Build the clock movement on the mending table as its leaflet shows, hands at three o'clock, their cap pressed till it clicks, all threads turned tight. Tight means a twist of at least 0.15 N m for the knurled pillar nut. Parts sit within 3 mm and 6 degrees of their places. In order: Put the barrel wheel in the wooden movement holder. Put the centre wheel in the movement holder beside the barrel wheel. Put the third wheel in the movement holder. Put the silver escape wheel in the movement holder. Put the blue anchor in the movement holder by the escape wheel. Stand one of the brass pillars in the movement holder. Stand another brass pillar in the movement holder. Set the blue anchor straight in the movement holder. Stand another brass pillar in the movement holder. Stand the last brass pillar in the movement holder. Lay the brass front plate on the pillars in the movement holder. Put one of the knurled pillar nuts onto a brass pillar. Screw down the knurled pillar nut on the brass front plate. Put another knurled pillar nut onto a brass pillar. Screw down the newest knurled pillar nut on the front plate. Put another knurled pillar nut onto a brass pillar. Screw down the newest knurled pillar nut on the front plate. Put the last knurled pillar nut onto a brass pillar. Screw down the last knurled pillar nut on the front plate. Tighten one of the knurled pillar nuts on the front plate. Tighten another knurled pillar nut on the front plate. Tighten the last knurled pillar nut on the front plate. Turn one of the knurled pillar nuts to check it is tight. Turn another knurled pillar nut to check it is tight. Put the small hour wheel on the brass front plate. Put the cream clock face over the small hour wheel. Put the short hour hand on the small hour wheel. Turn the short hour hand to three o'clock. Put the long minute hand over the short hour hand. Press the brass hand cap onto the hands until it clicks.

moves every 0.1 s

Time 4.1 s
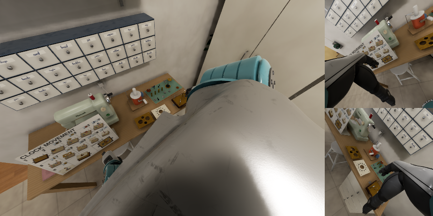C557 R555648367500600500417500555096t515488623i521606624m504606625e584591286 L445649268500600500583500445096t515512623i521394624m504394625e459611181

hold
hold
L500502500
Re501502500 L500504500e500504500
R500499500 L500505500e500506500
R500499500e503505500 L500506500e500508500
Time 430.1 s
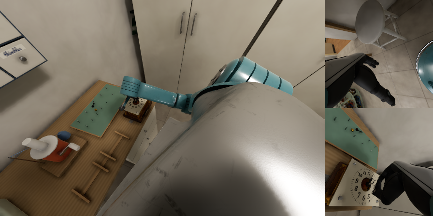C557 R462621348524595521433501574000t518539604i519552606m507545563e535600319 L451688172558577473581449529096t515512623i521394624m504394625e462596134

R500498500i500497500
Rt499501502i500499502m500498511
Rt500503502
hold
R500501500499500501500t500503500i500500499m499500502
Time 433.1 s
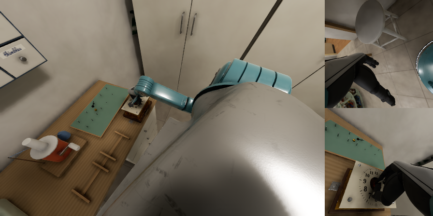C557 R461630346500600500432500574003t518534606i518560608m506544574e547603313 L451688172558577473581449529096t515512623i521394624m504394625e462596134

Ri501494498
Rt500504498i501494498m500500497
Rm501500497
Rm501500497
Rm500500497
Rm500500497
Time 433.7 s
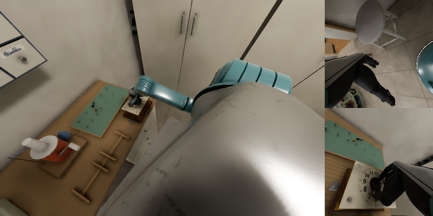C557 R461630346500600500432500574001t518535606i519558608m507544568e546603313 L451688172558577473581449529096t515512623i521394624m504394625e462596134

R500501499500503500500m500500497
R500501499500510500500
R500501499500515500500m500500497
R501501499500518500500
R501501499500519499500
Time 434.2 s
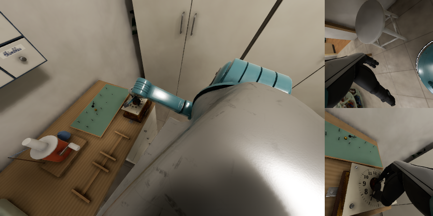C557 R461630346499600500447499585001t518534606i519558608m507544564e542605309 L451688172558577473581449529096t515512623i521394624m504394625e462596134

R501501499500520499500m500501499
R500501499500520500500
R500501499500519500500
R500501498500519500500
R500501499500519500500
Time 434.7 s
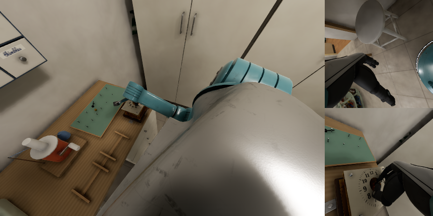C557 R462630346500600500480500598002t518534606i519558608m507545563e533608303 L451688172558577473581449529096t515512623i521394624m504394625e462596134

R500501499500519500500e482501493
R500501499500519500500
R500502499500519500500
R500501498500520499500
R500501499500517499500
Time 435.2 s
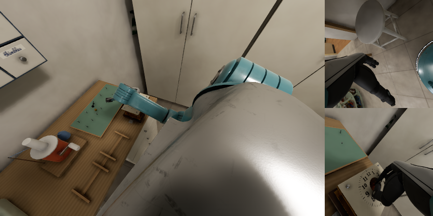C557 R462630345500600500514500599002t518534606i519558608m507545563e523608299 L451688172558577473581449529096t515512623i521394624m504394625e462596134

R500501499500510500500
hold
hold
Rt500503499i500496498
Rt500501500i500499500
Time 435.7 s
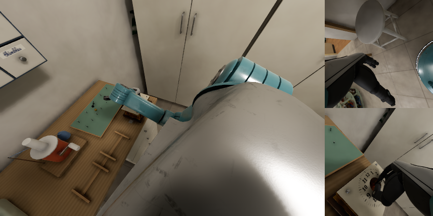C557 R462629345500600501523500597002t518535605i519558608m507545563e520608298 L451688172558577473581449529096t515512623i521394624m504394625e462596134

Rt500499500i500501500
Rt500498500i500502500
Rt500497500i500502500
Rt500497500i500503500
R500501500t500495500i500507500m500499503
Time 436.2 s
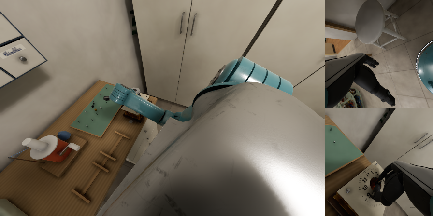C557 R462630345500600500523500597006t517532606i519561607m507545563e520608298 L451688172558577473581449529096t515512623i521394624m504394625e462596134

Ri499507500m500499506
Rt500497501i498507501
Rt500499501m500500506
Rm500500506
hold
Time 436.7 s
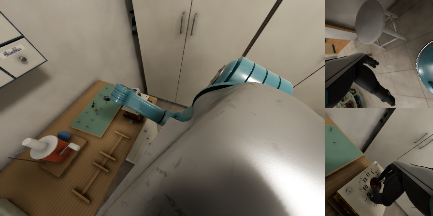C557 R462630345500600501523500597013t517528606i517568608m507544571e520608298 L451688172558577473581449529096t515512623i521394624m504394625e462596134

hold
Ri499500500
Ri500499500
hold
Ri500498500
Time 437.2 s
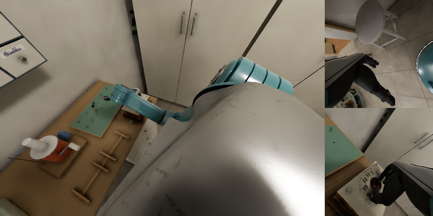C557 R462630345500600501523500597013t517528606i517568608m506544574e520608298 L451688172558577473581449529096t515512623i521394624m504394625e462596134

R500495500
R500486500
R500480500i500499500
R500481500
R500486500
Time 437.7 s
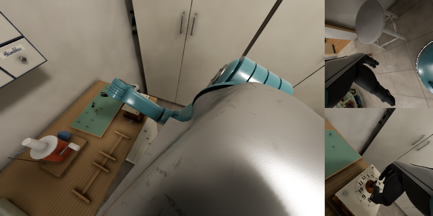C557 R462622345500600501523499597012t517528606i517566608m507544574e518607299 L451688172558577473581449529096t515512623i521394624m504394625e462596134

Rm500500501
hold
hold
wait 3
R499502501500493500500
R499504501500486500500
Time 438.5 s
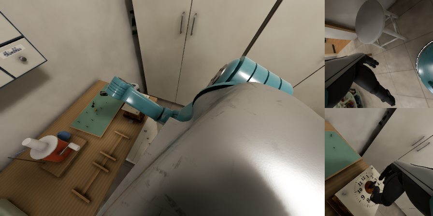C557 R461622345500600500519500598012t517528606i517566608m507544574e519607300 L451688172558577473581449529096t515512623i521394624m504394625e462596134

R500505501500483500500
R500504501500483500500
R500504500499482500500
R500505500499482500500
R500505501500482500500
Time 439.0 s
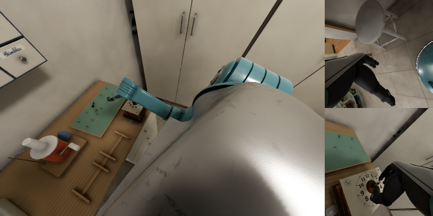C557 R461624345500600500490500600012t517528606i517566608m507544574e528608302 L451688172558577473581449529096t515512623i521394624m504394625e462596134

R499505501500483500500
R499506501500483500500
R499507501500484501500
R500509500500489501500
R501511500500495500500
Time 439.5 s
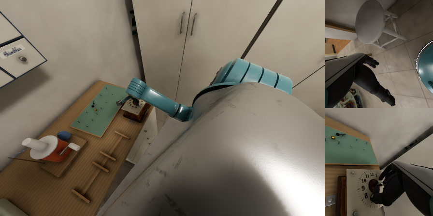C557 R461628346500600500460500592012t517528606i517566608m507544574e536607305 L451688172558577473581449529096t515512623i521394624m504394625e462596134

R500508500
R500504500
hold
hold
Rt500503500i500497500
Rt500505500i500495500
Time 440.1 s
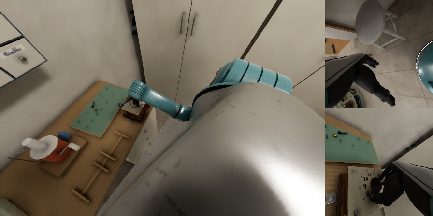C557 R461630346500600500459500591011t517528606i517566608m507544574e537607305 L451688172558577473581449529096t515512623i521394624m504394625e462596134

hold
Ri501495500
Ri501495500
Rt500501500i501495500
Rt500502500i500495500
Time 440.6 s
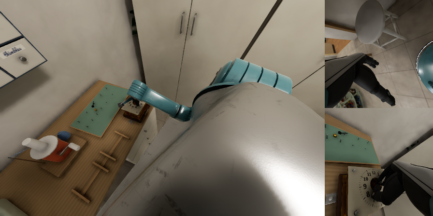C557 R461630346500600500459500591003t517533607i518559608m507544574e537607305 L451688172558577473581449529096t515512623i521394624m504394625e462596134

Rt500500499i500499499m500500499
Rt500502498i500498498m500500497
Rt501504497i501496497
Rm500500497
Rt501505498i501494497m500500497
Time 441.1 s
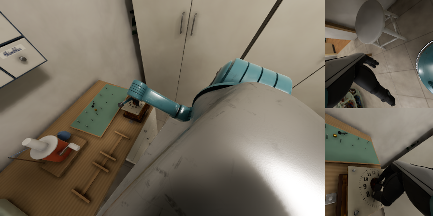C557 R461630346500600500459500591002t518534605i518558608m507544572e537607305 L451688172558577473581449529096t515512623i521394624m504394625e462596134

Rm500500497
R500500500500499500500m500500497
Rm500500497
hold
Rt500504498m500500497
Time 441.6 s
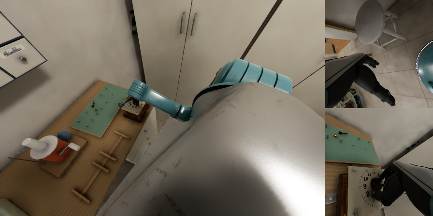C557 R461630346500600500458500591001t518534606i518558608m507544567e537607305 L451688172558577473581449529096t515512623i521394624m504394625e462596134

R500499500500496500500
R499499500500492500500m500500497
R499500500500490500500
R500500500500491500500
R500500500500494500500m500501499
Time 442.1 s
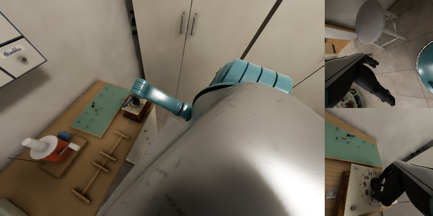C557 R461630346500600500446500584001t518534606i518558608m507544564e540606307 L451688172558577473581449529096t515512623i521394624m504394625e462596134

hold
hold
Rt500503499i501495498
Rt500501499i500498499
Rt500499500i500501500
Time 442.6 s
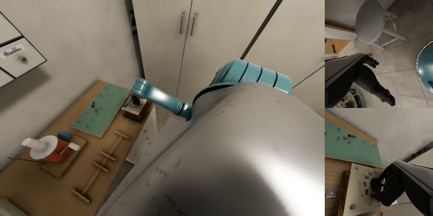C557 R461630346500600500445500584002t518534606i518558608m507545563e541606308 L451688172558577473581449529096t515512623i521394624m504394625e462596134

Rt500498500
Rt500497501i500502500
Rt500497501i500503500
Rt500494500i499507499m500499502
Rt500496500m500499506
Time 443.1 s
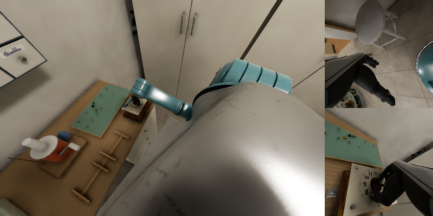C557 R461630346500600500445500584010t518528606i518564608m507544564e541606308 L451688172558577473581449529096t515512623i521394624m504394625e462596134

Ri499504500m500498507
Rm500499507
Rt500501500m500500506
hold
hold
Rt500505500i501495500
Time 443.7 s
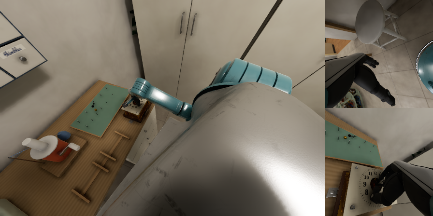C557 R461630346500600500445500584011t518528606i517566608m507543574e541606308 L451688172558577473581449529096t515512623i521394624m504394625e462596134

hold
Ri501495500
Ri501495500
Rt500501500i501495500
Rt500502500i500495500
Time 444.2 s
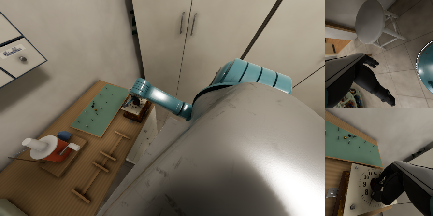C557 R461630346500600500445500584003t518533607i519559608m507543574e541606308 L451688172558577473581449529096t515512623i521394624m504394625e462596134

Rt500498499i500499499
Rt500501498i500498498m500500499
Rt500503497i500496497m500500497
Rt501505498i501495497
Rt500504499m500500497
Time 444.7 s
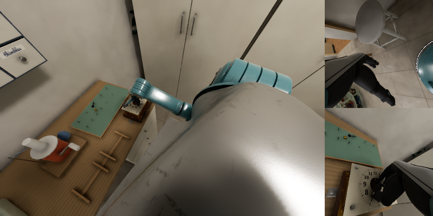C557 R461630346500600500445500584002t518534605i518558607m507543571e541606308 L451688172558577473581449529096t515512623i521394624m504394625e462596134

Rt500504499i501494498m500500497
Rm500500497
Ri501494497m500500497
hold
R500500500500497500500m500500497
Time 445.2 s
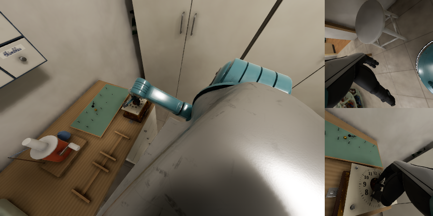C557 R461630346500600500445500584001t518534606i518557608m507543568e541606308 L451688172558577473581449529096t515512623i521394624m504394625e462596134

R500500500500491500500
R500500500500488500500m500500497
R499500500500487500500
R499500500500490500500
Rm500501499
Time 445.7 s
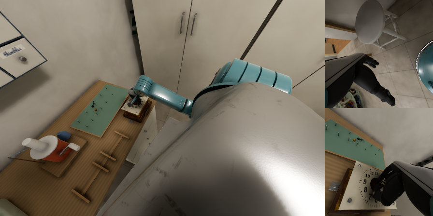C557 R461630346501600500431500572001t518534606i519557608m507543564e545604311 L451688172558577473581449529096t515512623i521394624m504394625e462596134

R500500500500498501500
hold
R500500500500500500500
hold
hold
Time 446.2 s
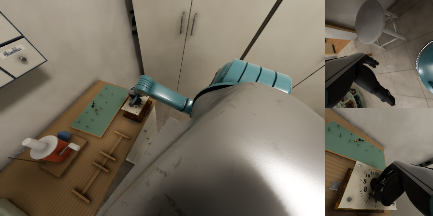C557 R461630346500600500430500571002t518534606i519557608m507544563e545604312 L451688172558577473581449529096t515512623i521394624m504394625e462596134

hold
hold
hold
hold
hold
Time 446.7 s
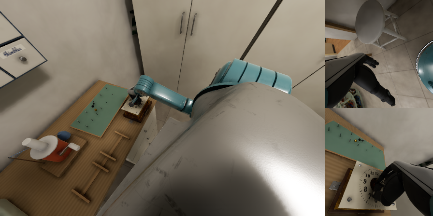C557 R461630346500600500430500571002t518534606i519557608m507544563e545604312 L451688172558577473581449529096t515512623i521394624m504394625e462596134

Rt500502499i501497498
Rt500500499i500499500
Rt500499500i500501500
Rt500498500i500502500
Rt500497501i500503500
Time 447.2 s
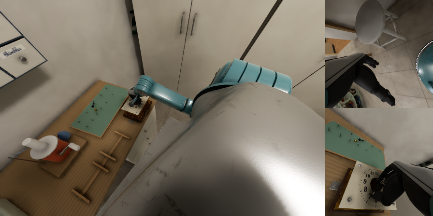C557 R461630346500600500430500571004t518533606i519559608m507544563e545604312 L451688172558577473581449529096t515512623i521394624m504394625e462596134

Rt500497500i500503500
Rt500494500i499507499m500499504
Rt500497500m500499507
Rm499499508
Rm499500506
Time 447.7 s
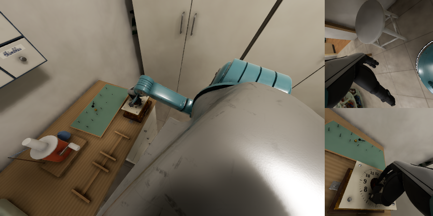C557 R461630346500600500430500571012t518527606i518566607m507543568e545604312 L451688172558577473581449529096t515512623i521394624m504394625e462596134

Rm500500504
hold
Rm500500502
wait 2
R500488500
R499477500
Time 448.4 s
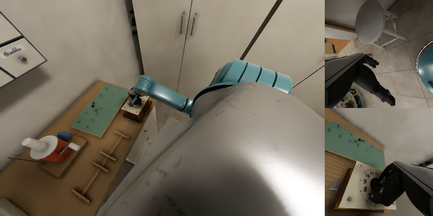C557 R461628346500600500430500571012t518528606i518567607m506543574e545604312 L451688172558577473581449529096t515512623i521394624m504394625e462596134

R495473503500499500500
R490476506499498500500
R478481513500496500500
R468487519500494500500
R466491520500493500500
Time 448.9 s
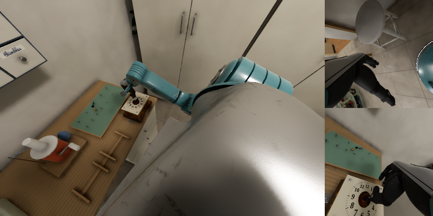C557 R452617351500600500426500567012t518528606i518567607m506543574e534600320 L451688172558577473581449529096t515512623i521394624m504394625e462596134

R471493517500494500500
R481500511500496500500
R490507505
R497507502
hold
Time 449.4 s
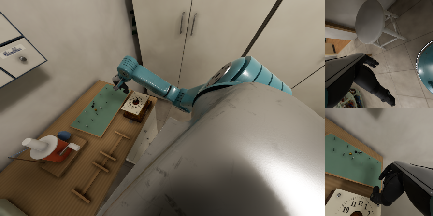C557 R443617356501600500422501563012t518528606i518567607m506543574e526597323 L451688172558577473581449529096t515512623i521394624m504394625e462596134

hold
hold
B502500505
B507500519
B514501537
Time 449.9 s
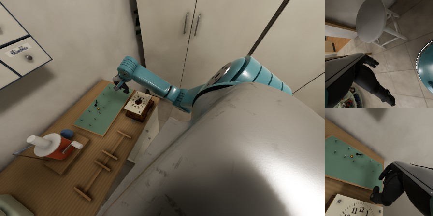C556 R443617356500600500422500563012t518528606i518567607m506543574e528598322 L450688172558577473581449529096t515512623i521394624m504394625e461596135

B520501551
B522501556
B520501552
B515501540
B508500521
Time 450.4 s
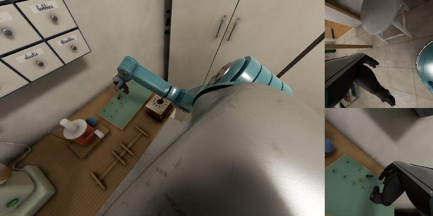C557 R443617356501600500422501563012t518528606i518567607m506543574e528598323 L451688172558577473581448529096t515512623i521394624m504394625e462596134

hold
hold
hold
hold
hold
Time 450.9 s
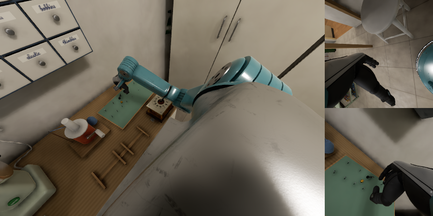C557 R443617356500600500422501563012t518528606i518567607m506543574e526598323 L451688172558577473581449529096t515512623i521394624m504394625e462596134

R500500500
hold
hold
R497497502
R494497504500499500500
R487507508500497500500
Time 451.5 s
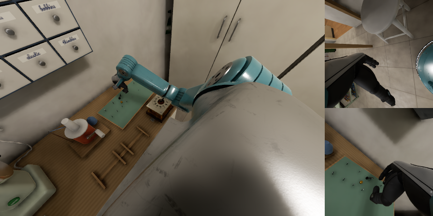C557 R441617357500600500421501562012t518528606i518567607m506543574e525597324 L451688172558577473581449529096t515512623i521394624m504394625e462596134

R480520512500496500500
R474529516500495500500
R472532518501494501500
R473532517501495501500
R477530514501496501500
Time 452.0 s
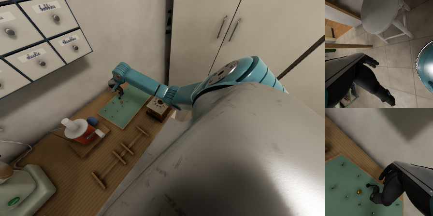C557 R428632365501600500416501555012t518528606i518567607m506543574e515594324 L451688172558577473581449529096t515512623i521394624m504394625e462596134

R486524509500497501500
R494518504
R499510501
R500504500501500500500
hold
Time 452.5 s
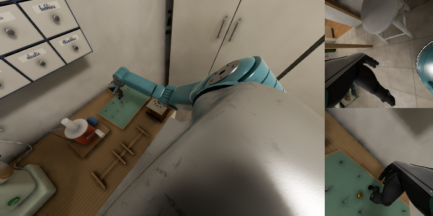C557 R425639367500600500415500553012t518528606i518567607m506543574e511593324 L451688172558577473581449529096t515512623i521394624m504394625e462596134

hold
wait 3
R500507500
R500514500
R501518500
R501518500
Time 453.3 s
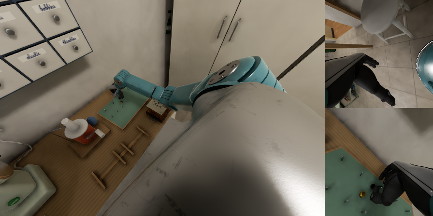C557 R426643367500600500415500553012t518528606i518567607m506543574e511594323 L451688172558577473581449529096t515512623i521394624m504394625e462596134

R501517500
R500514500
R500508500
hold
hold
Rt500503500i500498500
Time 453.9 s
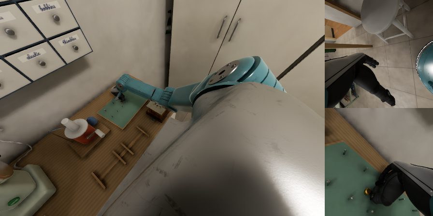C557 R426649367500600500415500553012t518528606i518567607m506543574e510594322 L451688172558577473581449529096t515512623i521394624m504394625e462596134

Rt500505500i500496501
Ri500496501
Ri501495500
Ri501494500
Rt500501500
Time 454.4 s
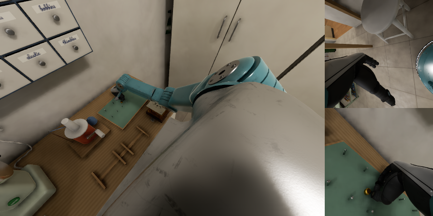C557 R426649367500600500415500553003t518533607i518560608m506543574e510594322 L451688172558577473581449529096t515512623i521394624m504394625e462596134

Rt500502500i500495500
Rt500499499i500499499
Rt500501498i500498498m500500499
Rt500503498i501496497m500500497
Rt500505498
